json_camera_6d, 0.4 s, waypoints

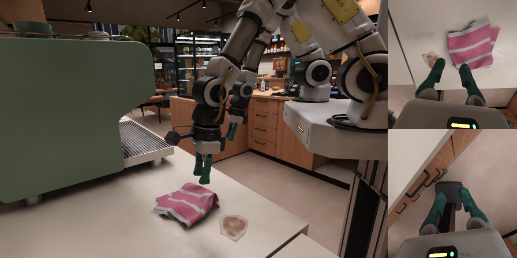R 149 28 836, -21 94 26, -6 -28 96, 26. L 18 107 484, -9 97 23, -30 -25 92, 28. Camera 364, -5 -96 -28
{"right": {"position": [0.149, 0.028, 0.836], "rotation": [-0.976, -0.185, -0.110, -0.056, -0.277, 0.959], "gripper": 0.026}, "left": {"position": [0.018, 0.107, 0.484], "rotation": [-0.949, -0.008, -0.315, -0.303, -0.249, 0.920], "gripper": 0.028}}

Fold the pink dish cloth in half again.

{"right": {"position": [0.076, 0.066, 0.739], "rotation": [-0.908, -0.200, -0.368, -0.323, -0.225, 0.919], "gripper": 0.032}, "left": {"position": [0.019, 0.128, 0.490], "rotation": [-0.977, -0.207, 0.048, 0.113, -0.316, 0.942], "gripper": 0.032}}
